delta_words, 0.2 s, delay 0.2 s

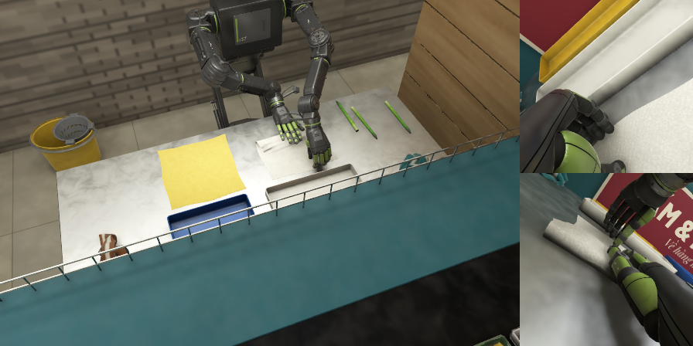R 100 1346 1306, 18 90 -40, 29 -44 -85, 29, tips 53 105 74, 27 143 97, 4 154 102, -18 144 97, -40 124 85. L 177 1288 1125, 1 100 -2, -34 2 94, 33, tips 15 -22 125, 21 -71 125, 4 -71 125, -13 -72 121, -28 -73 109. Base. Camera 2164, -2 77 64, 100 2 0

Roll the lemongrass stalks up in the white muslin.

R left 4 down 4 away 9 tipaway 0 open 1t498500502i500500500m500500500r500500500l500496504 L down 4 tipaway 0 open 1t500501500i500499500m500500499l500500500 B500500500
